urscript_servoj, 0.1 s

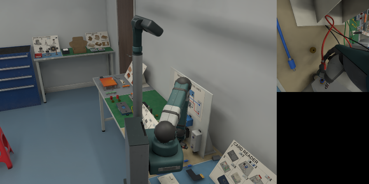R joints -58 60 120 -32 -72, 320 363 909, 62 -9 -78, -36 85 -38, 3, tips 18 34 106, 19 58 108, 6 45 63. Torso joints 859. Base. Camera -225 -975 2063, 13 89 -44, 99 -15 0
servoj([-1.0094, 1.0528, 2.1020, -0.5593, -1.2529])
rq_move(248)
set_thumb([0.018, 0.034, 0.106])
set_index([0.019, 0.058, 0.108])
set_middle([0.006, 0.045, 0.063])
set_torso([0.859])
set_base([0.000, 0.000, 0.0000])

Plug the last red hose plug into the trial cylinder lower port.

servoj([-0.9857, 1.0496, 2.1110, -0.5646, -1.2533])
rq_move(255)
set_thumb([0.018, 0.039, 0.104])
set_index([0.020, 0.051, 0.104])
set_base([0.000, 0.000, -0.0004])
